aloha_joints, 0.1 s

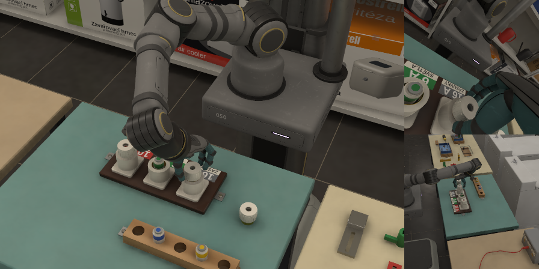R joints -140 -65 -106 71 -33 109 -128, 453 13 923, 0 0 -100, -93 38 0, 42, tips 12 12 104, 18 67 105, 3 67 106. Torso joints 499. Base. Camera 1153 365 1775, -65 -31 -69, -43 90 0
[-2.447, -1.132, -1.843, 1.244, -0.568, 1.899, -2.230, 0.52, 0.012, 0.012, 0.104, 0.018, 0.067, 0.105, 0.003, 0.067, 0.106, 0.499, 0.000, 0.000, 0.000]

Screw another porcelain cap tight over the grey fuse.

[-2.452, -1.131, -1.844, 1.241, -0.571, 1.904, -2.241, 0.53, 0.012, 0.012, 0.104, 0.018, 0.067, 0.105, 0.003, 0.067, 0.106, 0.499, 0.000, 0.000, 0.000]
